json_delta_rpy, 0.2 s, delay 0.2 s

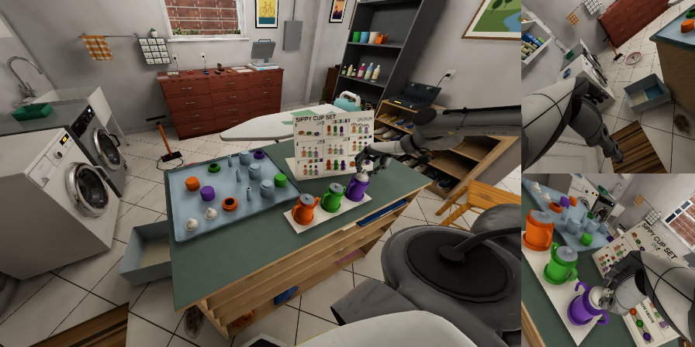R 407 -639 151, 9 1 -100, 92 39 9, 22, tips 15 31 134, 26 69 136, 7 71 135, -11 43 68. L 425 523 251, 0 0 -100, -100 0 0, 104, tips 9 10 133, 25 -112 135, 6 -113 135, -11 -113 131. Base. Head -27 40. Camera 128 -39 577, 68 -35 -64, -45 -89 0

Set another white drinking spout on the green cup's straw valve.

{"right": {"position": {"x": 7.6, "y": 25.2, "z": 32.3}, "rotation": {"roll": 0.1, "pitch": 0.1, "yaw": 0.5}, "grip": 0.27}, "left": {"position": {"x": 0.1, "y": -0.3, "z": 0.1}}}
